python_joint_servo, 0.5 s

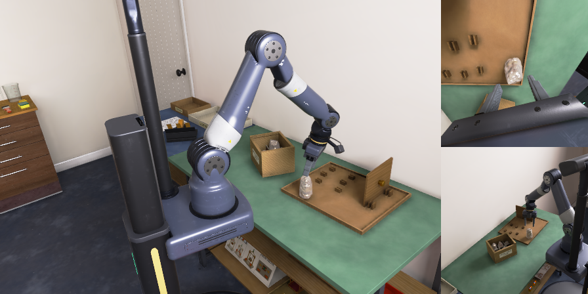R joints 3 39 95 14 55 44, 460 23 130, -13 20 -97, -83 -55 -1, 58. Torso joints 562. Base. Camera -238 -882 782, 33 84 -43, 91 -40 -9
arm.servo_j([0.054, 0.686, 1.654, 0.245, 0.957, 0.770])
arm.gripper.move(0.058)
torso.move(0.562)
base.move(0.000, 0.000, 0.000)

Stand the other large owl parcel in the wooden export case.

arm.servo_j([0.034, 0.769, 1.678, 0.270, 0.851, 0.753])
arm.gripper.move(0.032)
